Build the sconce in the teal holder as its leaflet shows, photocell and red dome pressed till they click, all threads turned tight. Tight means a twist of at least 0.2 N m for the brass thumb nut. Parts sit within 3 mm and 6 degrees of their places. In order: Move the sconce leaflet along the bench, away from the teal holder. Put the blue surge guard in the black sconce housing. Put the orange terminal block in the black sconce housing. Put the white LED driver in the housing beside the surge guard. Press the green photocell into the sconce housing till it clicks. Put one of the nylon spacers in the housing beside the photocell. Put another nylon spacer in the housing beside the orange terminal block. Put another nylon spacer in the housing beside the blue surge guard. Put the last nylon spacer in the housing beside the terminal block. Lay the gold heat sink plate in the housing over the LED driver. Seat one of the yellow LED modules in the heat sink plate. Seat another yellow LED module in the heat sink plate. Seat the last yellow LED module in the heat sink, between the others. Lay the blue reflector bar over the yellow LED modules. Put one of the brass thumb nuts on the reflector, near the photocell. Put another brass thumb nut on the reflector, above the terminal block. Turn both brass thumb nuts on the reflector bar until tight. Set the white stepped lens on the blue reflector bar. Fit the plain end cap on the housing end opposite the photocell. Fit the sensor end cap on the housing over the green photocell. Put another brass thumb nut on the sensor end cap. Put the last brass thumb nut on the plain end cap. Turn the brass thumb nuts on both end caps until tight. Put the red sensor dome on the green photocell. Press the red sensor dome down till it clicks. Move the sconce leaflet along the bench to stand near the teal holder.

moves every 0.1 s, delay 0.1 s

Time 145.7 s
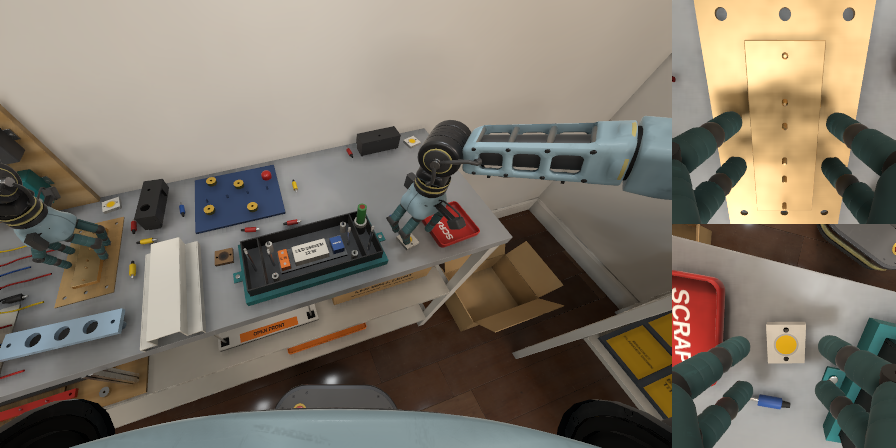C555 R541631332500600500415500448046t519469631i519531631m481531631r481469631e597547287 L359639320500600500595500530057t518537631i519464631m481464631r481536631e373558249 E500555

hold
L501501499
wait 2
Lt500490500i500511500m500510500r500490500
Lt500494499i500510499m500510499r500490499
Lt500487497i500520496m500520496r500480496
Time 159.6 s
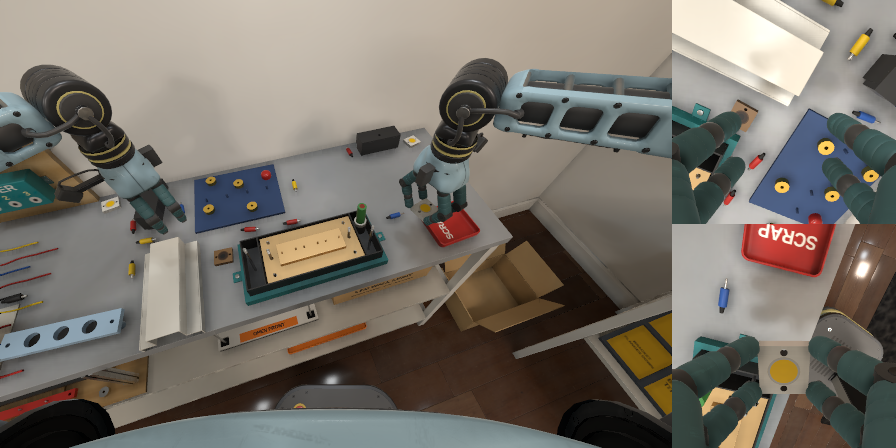C555 R541606327500600499557500418032t519476630i519524630m481524630r481476631e601539282 L416607325500600500429500570058t518537631i519463631m481463631r481537631e376551259 E500555

hold
L501499499 B498503496
B493513485
B486526469
B479539454
B475548444
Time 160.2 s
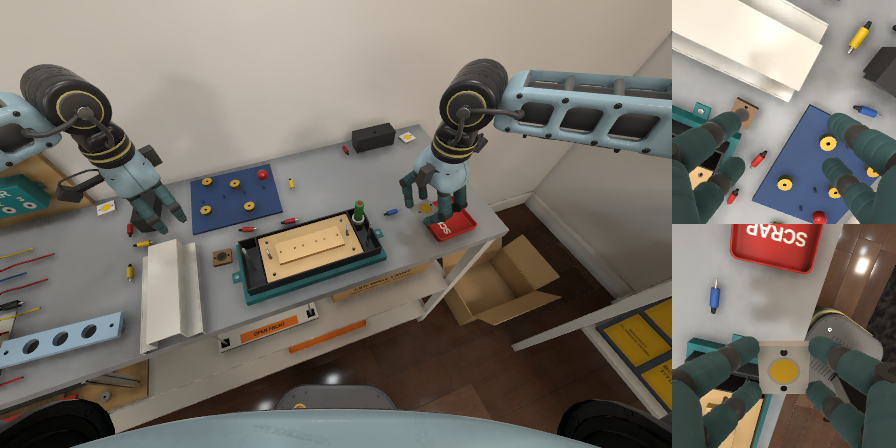C555 R540607327499600499557500418032t519476630i519524630m481524630r481476631e600539281 L416606324500600500429500570058t518537631i519463631m481463631r481537631e374551258 E500555

B473552439
B473551440
B476546446
B481536457
B488523472
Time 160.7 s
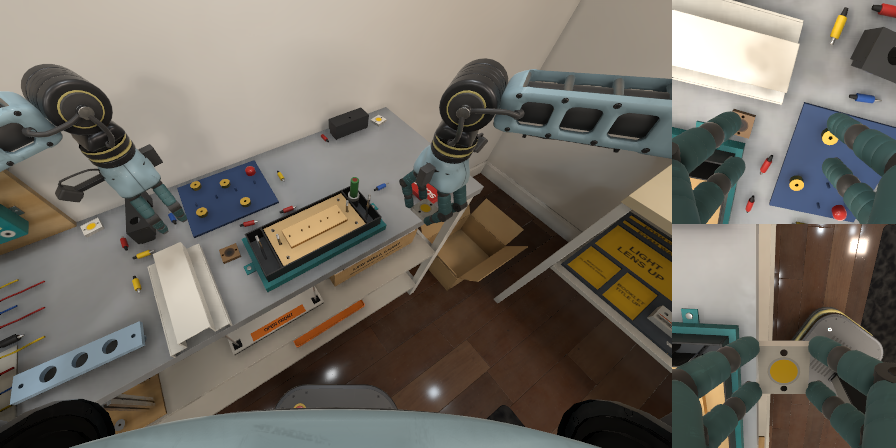C555 R541606328500600500557500418032t519476630i519524630m481524630r481476631e602539283 L416606325500600500429500570058t518537631i519463631m481463631r481537631e377552260 E500555

B495509488
hold
hold
hold
hold
